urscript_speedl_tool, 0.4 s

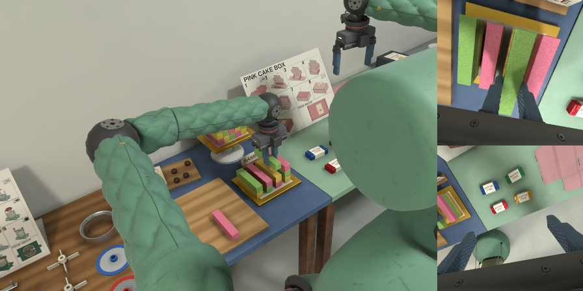R 374 499 1075, -1 100 0, 93 0 36, 110. L 84 751 948, 0 100 0, 85 0 53, 23. Camera 1642, -7 58 81, 99 12 0

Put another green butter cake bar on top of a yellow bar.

speedl(in_tool([-0.001, 0.001, -0.001, 0.00, 0.00, 0.00]), a=5) # right
rq_move(0) # right
speedl(in_tool([0.000, 0.001, 0.031, 0.00, 0.00, 0.00]), a=5) # left
rq_move(201) # left
